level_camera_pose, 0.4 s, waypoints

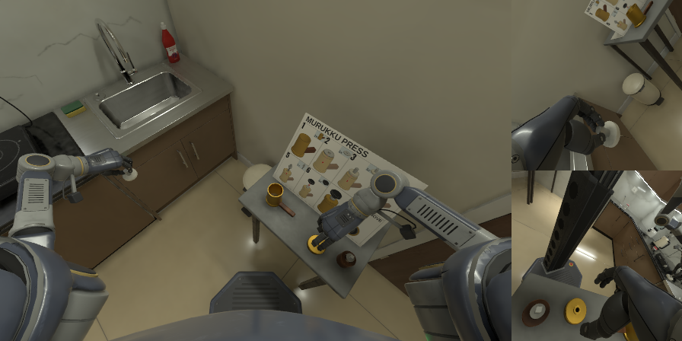R 226 629 162, 0 100 0, -87 0 -49, 76, tips 15 1 125, 23 92 125, 6 92 126, -10 40 66, -21 39 60. L -479 629 403, -5 95 32, -82 14 -56, 8, tips 15 -35 125, 24 -58 126, 6 -57 125, -10 -43 56, -22 -42 51. Base. Head 0 57. Camera 762, 0 84 54, 100 0 0
R556657290500600500413500451076t500500500i500500500m500500500r500500500l500500500 L380657351495595532418514444008t500500500i500500500m500500500r500500500l500500500 B500500500 E500500

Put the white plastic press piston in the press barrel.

R557657291500600500413500451076 L380657351494595532418514444000t501487496i498509497m500503499l501501501 B497496520
